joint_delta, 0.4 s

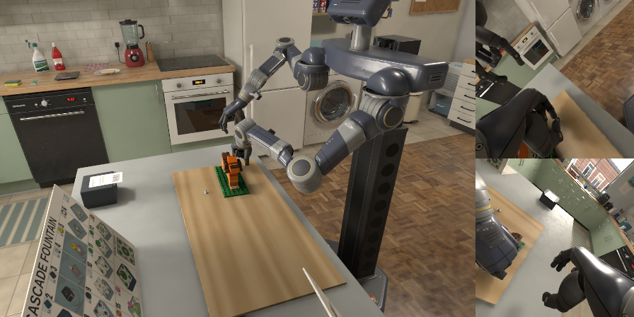R joints 88 102 -98 128 63 -52 58, 402 -300 132, 0 0 -100, 100 -8 0, 51, tips 15 14 124, 24 80 126, 6 79 125, -10 40 66, -21 39 59. L joints -1 59 -72 76 74 -65 -33, 393 -168 27, 0 0 -100, 16 99 0, 0, tips 18 -35 106, 19 -54 108, 7 -44 67, -10 -40 59, -21 -40 53. Torso joints 566. Base. Camera 767 972 699, -25 -84 -47, -95 30 -3

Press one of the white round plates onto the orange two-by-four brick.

Rt500500500i500500500m500500500r500500500l500500500 L503504502509496496517501t500495497i501506497m500500497r500499498l500499498 B500500500
